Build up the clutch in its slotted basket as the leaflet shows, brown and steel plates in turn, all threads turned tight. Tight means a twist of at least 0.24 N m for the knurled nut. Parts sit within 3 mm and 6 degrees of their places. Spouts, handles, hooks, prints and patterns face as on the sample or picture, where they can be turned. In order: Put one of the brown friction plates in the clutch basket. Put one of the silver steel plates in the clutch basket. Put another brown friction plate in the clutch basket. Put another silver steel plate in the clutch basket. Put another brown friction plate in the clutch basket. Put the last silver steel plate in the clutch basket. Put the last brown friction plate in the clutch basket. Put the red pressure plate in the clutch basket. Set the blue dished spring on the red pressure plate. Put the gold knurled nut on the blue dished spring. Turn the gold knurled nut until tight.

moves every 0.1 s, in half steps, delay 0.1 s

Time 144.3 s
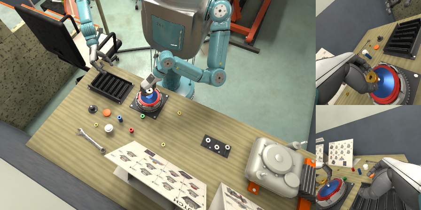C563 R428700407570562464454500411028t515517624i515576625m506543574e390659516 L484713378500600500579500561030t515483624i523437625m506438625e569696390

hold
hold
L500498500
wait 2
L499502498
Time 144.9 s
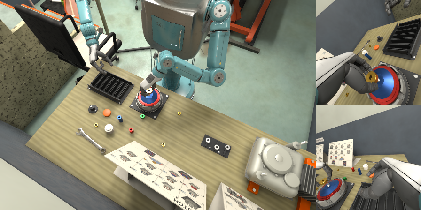C563 R428700407570562464454500411028t515517624i515576625m506543574e390659516 L483713378500600500579500561030t515483624i523437625m506438625e568696391

L496506498
L496510498
L496514498
L499514498
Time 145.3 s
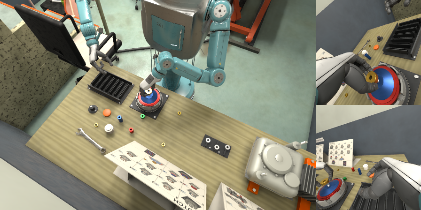C563 R428700407570562464454500411028t515517624i515576625m506543574e390659516 L483714378500600500579500561030t515483624i523437625m506438625e568696391

L500514500
L500512500
L500512500
L500510500
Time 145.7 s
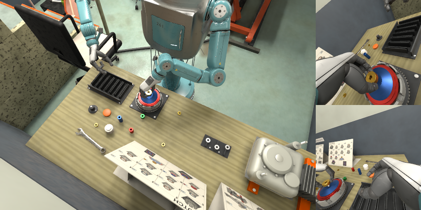C563 R428700407570562464454500411028t515517624i515576625m506543574e390659516 L482717378500600500579500561030t515482624i523437625m506438625e569697392

L500506500
hold
hold
L500500500
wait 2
L498500501500516500500
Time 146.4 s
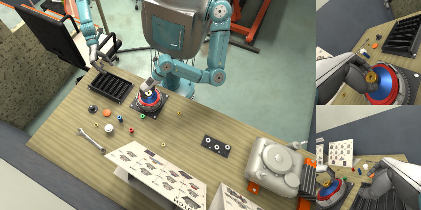C563 R428700407570562464454500411028t515517624i515576625m506543574e390659516 L482718378500600500579500561030t515482624i523437625m506438625e569698392

L498500501500532500500
L500500503500540500500
L500500503501540502500
L500500503501540502500
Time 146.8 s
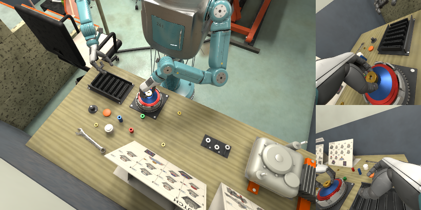C563 R428700407570562464454500411028t515517624i515576625m506543574e390659516 L482719378500600500589500545030t515482624i523437625m506438625e572696391

L500500503500540500500
L500500503500540500500
L500500503500540500500
L500500503500540500500
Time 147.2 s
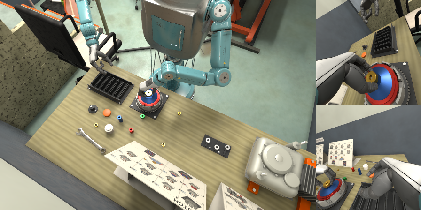C563 R428700407570562464454500411028t515517624i515576625m506543574e390659516 L482719378500600500598500518030t515482624i523437625m506438625e574693388

L500502503500538500500t500487498i500506499m500506498
L501502502500524500500t500496499i500502499m500502499
L501500502t500501500i500499500m500499500
Lt500501500i499499500m500499500
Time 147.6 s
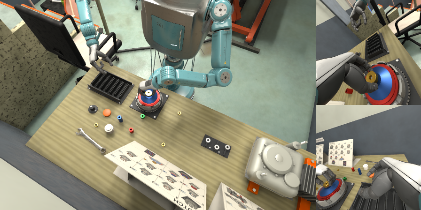C563 R428700407570562464454500411028t515517624i515576625m506543574e390659516 L482719379500600500600500493030t515483624i524437625m506438626e574690386

Lt500502500i500498500m500498500
Lt500502500i500498500m500498500
Lt500505500i500493500m500493500
Lt501508500i500486500m500483499
Lt501512500i500482500m500480500
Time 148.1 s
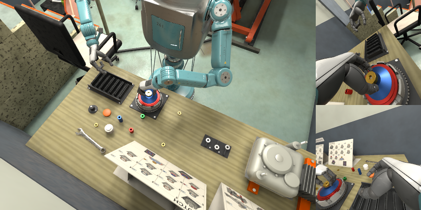C563 R428700407570562464454500411028t515517624i515576625m506543574e390659516 L482719379500600500600500492041t514487624i524431625m506432626e574690386

Lt500507500i500486500
Lt500502500
Lt500498500
L497500500t500497500
L487494500
